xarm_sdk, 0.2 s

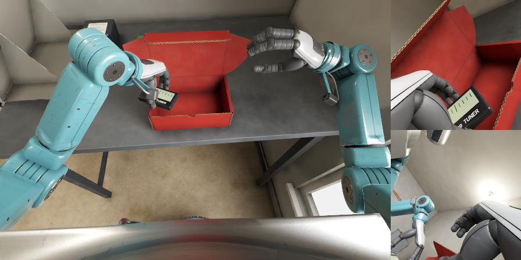R 470 -154 1086, 18 90 -40, -10 43 90, 47, tips 15 16 124, 21 78 125, 4 78 125. L 475 84 972, 0 0 -100, -91 41 0, 52, tips 15 -13 124, 21 -79 125, 4 -80 125. Base. Camera 128 -3 1368, 50 -2 -86, -4 -100 0
right.set_servo_cartesian([470.0, -153.7, 1086.5, 114.2, 9.9, 172.9])
right.set_gripper_position(417)
right.move_thumb(15.0, 15.6, 124.4)
right.move_index(21.0, 77.9, 125.2)
right.move_middle(4.4, 77.5, 125.4)
left.set_servo_cartesian([474.7, 83.8, 972.2, 180.0, 0.0, -113.9])
left.set_gripper_position(457)
left.move_thumb(15.1, -12.6, 124.4)
left.move_index(21.4, -78.8, 125.4)
left.move_middle(4.2, -79.6, 125.0)
base.move(0.0, 0.0, 0.0)

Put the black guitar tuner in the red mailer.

right.set_servo_cartesian([469.7, -153.6, 1086.8, 114.2, 9.9, 172.9])
right.set_gripper_position(418)
right.move_thumb(15.0, 15.8, 124.4)
right.move_index(20.8, 78.3, 125.6)
right.move_middle(4.5, 77.2, 125.4)
left.set_servo_cartesian([483.1, 33.4, 968.5, 179.9, 0.1, -116.9])
left.set_gripper_position(329)
left.move_thumb(15.4, -23.3, 123.5)
left.move_index(21.2, -71.7, 124.6)
left.move_middle(4.2, -76.8, 124.4)
